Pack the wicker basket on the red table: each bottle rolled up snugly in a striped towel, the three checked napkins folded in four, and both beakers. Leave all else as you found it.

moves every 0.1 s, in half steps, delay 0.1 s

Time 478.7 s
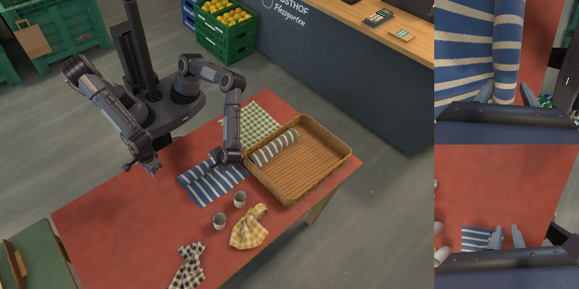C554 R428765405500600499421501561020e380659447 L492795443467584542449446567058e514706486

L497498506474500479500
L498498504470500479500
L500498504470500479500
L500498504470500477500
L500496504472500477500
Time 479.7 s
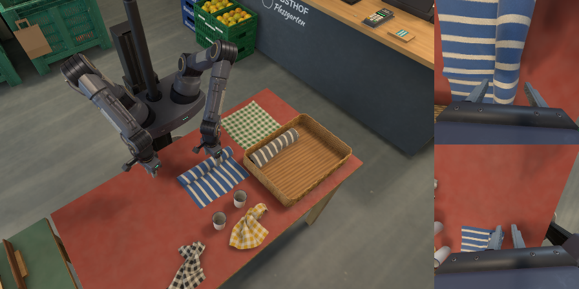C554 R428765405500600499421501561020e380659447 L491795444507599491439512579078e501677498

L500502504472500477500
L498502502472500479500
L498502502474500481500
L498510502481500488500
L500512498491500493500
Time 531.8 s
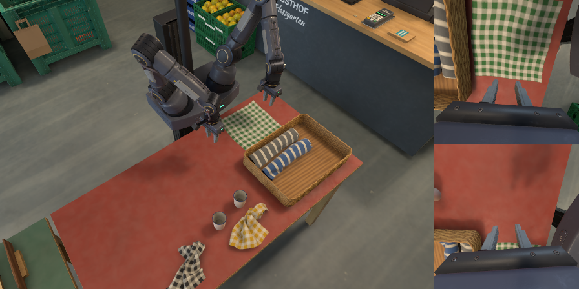C554 R493768456500600500430500571036e437657471 L564773518500600500440500580036e552659572

R555526563500506500500 L498514502
R557528565500506498500 L498514502
R557528563500506498500 L496514502
R559528565500508498500 L494514501
R557528565500508500500e573520516 L496514502
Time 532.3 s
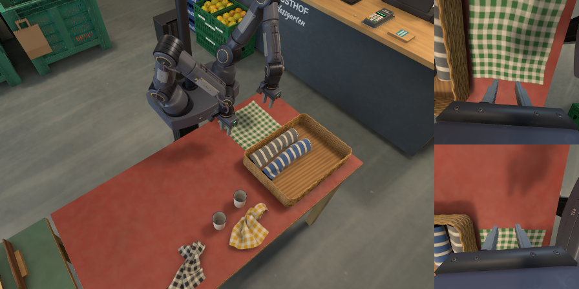C554 R509776474500600500434500575036e456660473 L563777518500600500439500580036e554660569

R555526563500506500500 L496516502
R552530558500504498500 L496520500
R543532549500504498500 L496522500
R530534536500504498500 L494530499
R519538524 L494538501
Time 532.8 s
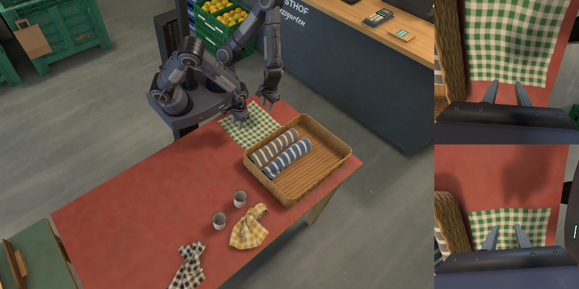C554 R524785490499600500438500579036e475666480 L562783518500600500440500580036e557662566

R507542513e540520521 L492546501
R502542504e536520518 L492550501
R500538500e530518515 L494546501
R498534500e526516517 L494538501e520524468
R498524500e519512512 L494526499
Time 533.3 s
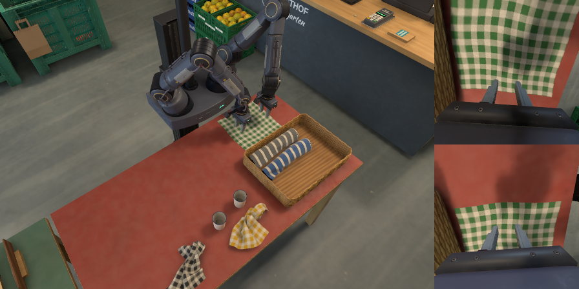C554 R527797493500600500439500579036e487672486 L561796518500600500440500580036e565669554

R496512500 L496514502
R496504500 L498506500
hold
hold
hold
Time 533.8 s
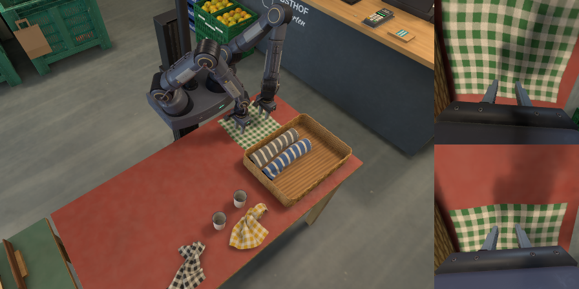C554 R527800493500600500439500579036e488673486 L561800518500600500440500580036e565670551

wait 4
R498502500 L498502502
R498508500500502500500 L496508502
R496514500 L496514502
R496516500 L496516502
R496514500 L498514502
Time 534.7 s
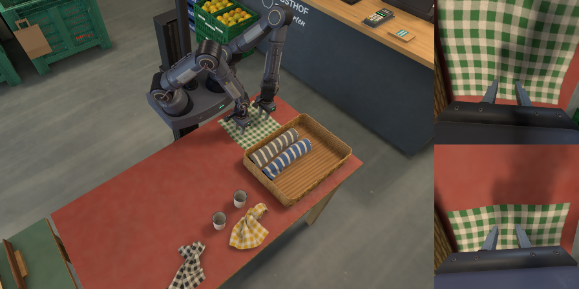C554 R527802493500600500440500580036e490675487 L560803519500600500440500580036e566672549

R498510500 L498508500
R498504500500500500500 L498504500
R498500500
hold
hold
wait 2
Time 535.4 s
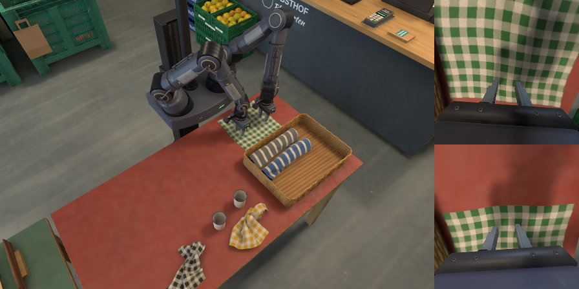C554 R527804493500600500440500580036e491676487 L561804519500600500440500580036e567673547

R498502500 L498500500
R498504500 L498502500
R498506500 L498504500
L498506502500498498500
R498506500
L496506500500500500500
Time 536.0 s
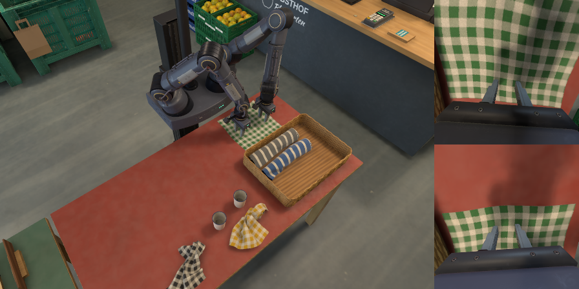C554 R527804493500600500440500580036e491676487 L561804519500600500439500579036e566673546

hold
hold
R498506500500500500494 L498506500500500500494
L498504500
R498504500500500500494 L498504502500500500494
hold
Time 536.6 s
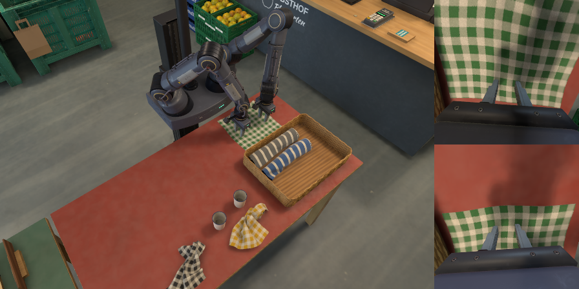C554 R527804493500600500440500580031e491676487 L560804519500600500439500579030e566673546

R496504502500500500494 L498502502500500500494
hold
R496504502500500502494 L498504502500500500494
hold
R498506500500500500494 L498504500500500500494
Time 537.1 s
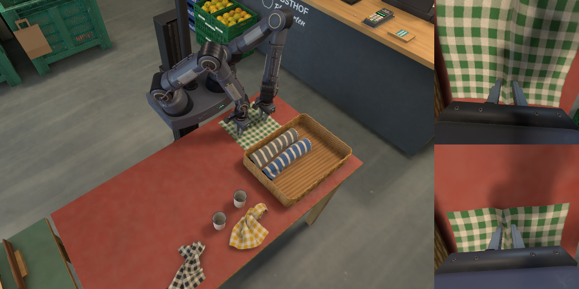C554 R527804493499600500440500580019e491676487 L560804519500600500439500579025e566673546

hold
R496504502500500500496 L498504500500500500494
hold
R496506500500500500497 L498504502500500500496
hold
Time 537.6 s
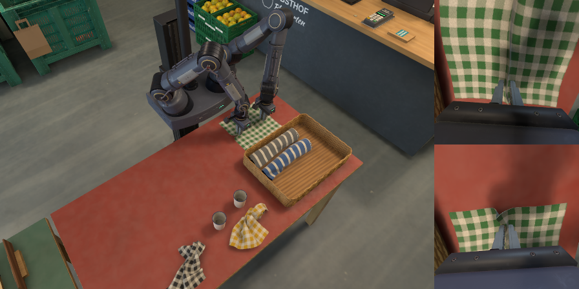C554 R527804493500600500440500580002e491676487 L560804518500600500439500579008e566673546

R498506500500500500497 L498502502500500500497
L498504502
R496504500 L498504502500500500497
R496504500500500500504
hold
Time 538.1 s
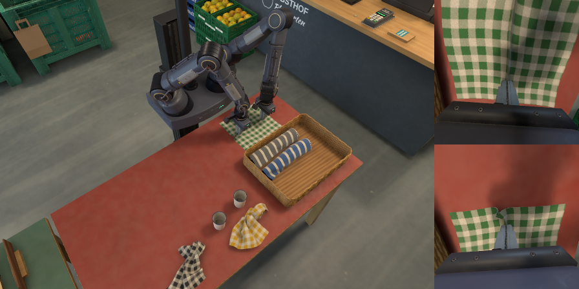C554 R527804493500600500440500580002e491676487 L560804519500600500439500579002e566673546

L498504502500500500504
hold
hold
hold
hold
hold
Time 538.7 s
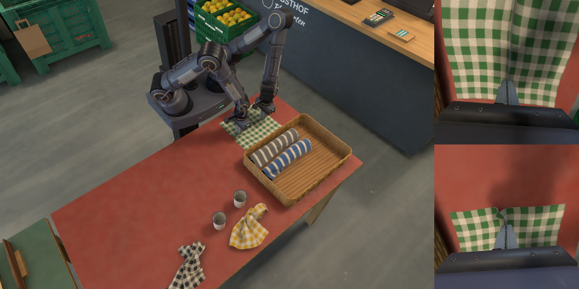C554 R527804493500600500440500580002e491676487 L560804519500600500439500579002e566673546

hold
R498500500 L500500502
R496494500 L500492502
R496482500 L498482500
R496470502 L498472502
R496464502 L498462502
R498460500 L498458502
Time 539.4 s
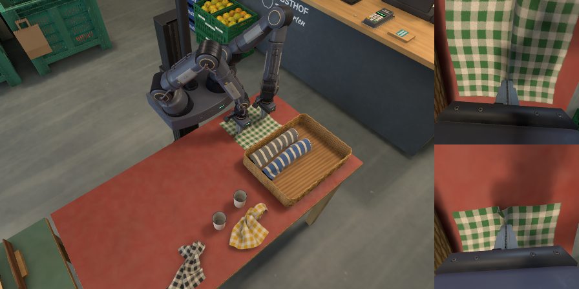C554 R526800493500600500440500580002e487672487 L561800519500600500439500579002e565669552

R498458500 L500458500
R498456500 L500456500
R496456500 L500456500
R496458500 L498458502
R494458501502500502500 L498458504502500500500
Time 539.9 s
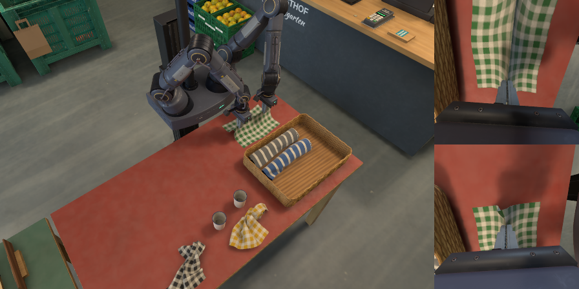C554 R527788493500600500440500580002e479666487 L561788519500600500439500579002e559663563

R492460503 L495458508
R489462509502500502500e473486491 L493462511504500502500
R484464516504500504500e473488491 L488464519506500503500
R478470520506500505500e476488495 L483468522508500505500
R475472525507500507500 L479472528508500505500
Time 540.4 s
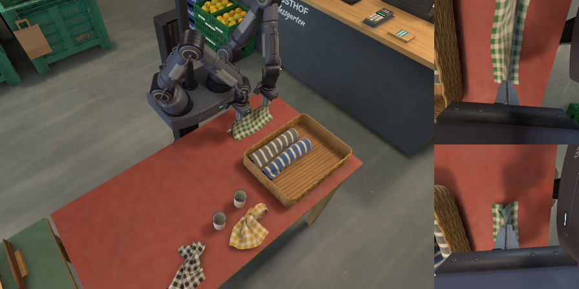C554 R524778495498600503440497580002e471662485 L559778522498600503439497579002e552659571

R475474527507500507500 L479474530508500505500
R475474527507500507500 L478474532509500505500
R475476525507500507500 L481476528508500505500
R477480522505500507500 L483478522506500505500
R482486514504498504500 L488484517506500503500
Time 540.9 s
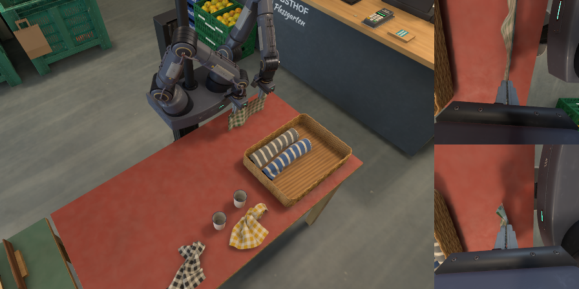C554 R519771502493599509440489579002e467659485 L554771528493599508440489579002e547657577

R489492509 L495492511
R492496503502500502500 L497496508
R494500501
hold
hold
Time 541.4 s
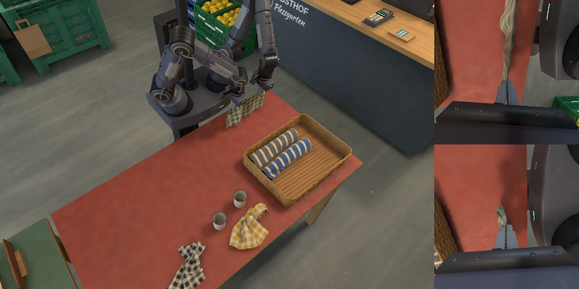C554 R517769504491599512440486579002e465659485 L552769531491599511440486579002e545656579

hold
hold
hold
hold
hold
